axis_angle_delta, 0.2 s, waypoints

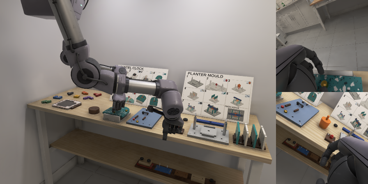R 444 -132 78, -12 4 -99, 53 85 -3, 13, tips 15 27 108, 23 67 110, 5 43 74, -11 40 66, -27 37 59. L 218 245 54, -16 0 -99, -5 100 1, 14, tips 15 -26 108, 23 -67 110, 5 -43 74, -11 -40 66, -27 -38 59. Base. Camera 218 -878 511, 12 95 -28, 99 -12 2

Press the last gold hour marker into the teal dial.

right position: 0.0 0.0 0.0; rotation: 0.80 0.59 0.11 0.6; gripper: 1.4; thumb: 0.0 0.0 0.0; index: 0.0 0.0 0.0; middle: 0.0 0.0 0.0; ring: 0.0 0.1 0.0; little: 0.0 0.0 0.0
left position: 1.2 -0.6 1.9; rotation: -0.89 -0.45 0.03 0.5; gripper: 1.4; thumb: 0.0 0.0 0.0; index: 0.0 0.0 0.0; middle: 0.0 0.0 0.0; ring: 0.0 0.0 0.0; little: 0.0 0.0 0.0
base: 0.0 0.0 0.0
